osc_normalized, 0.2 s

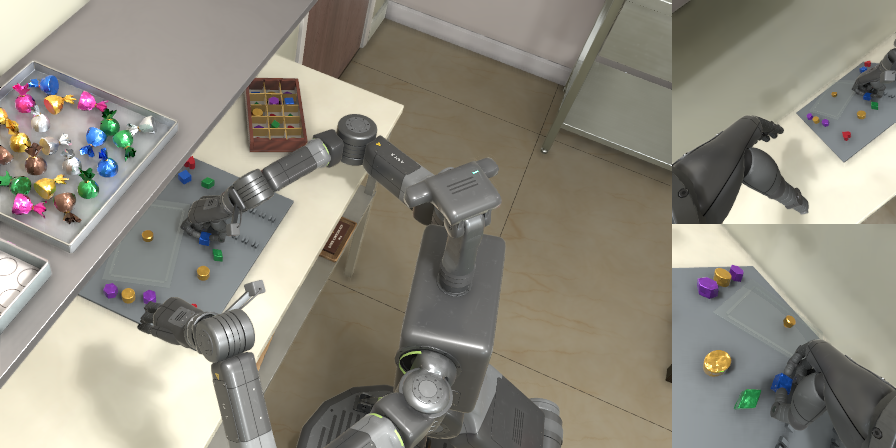R 592 -145 22, 0 0 -100, 100 7 0, 11, tips 17 28 106, 18 64 107, 7 43 71, -10 40 63, -21 39 58. L 495 240 267, 6 -17 -98, -94 33 -11, 96, tips 15 12 123, 21 -106 124, 4 -106 125, -13 -107 122, -28 -104 102. Base. Camera 217 907 1495, 5 -63 -77, -96 -24 13

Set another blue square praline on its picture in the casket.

[0.000, 0.000, 0.000, 0.000, 0.000, 0.000, 1.00, 0.002, 0.007, 0.001, 0.000, 0.000, 0.000, 0.000, 0.000, -0.016, 0.000, 0.000, -0.008, 0.006, 0.000, -0.009, 0.000, 0.000, 0.000, 0.000, 0.000, 0.000, -1.00, 0.000, 0.000, 0.000, 0.000, 0.000, 0.000, 0.000, 0.000, 0.000, 0.000, 0.000, 0.000, 0.000, 0.000, 0.000, 0.000, 0.000, 0.000]
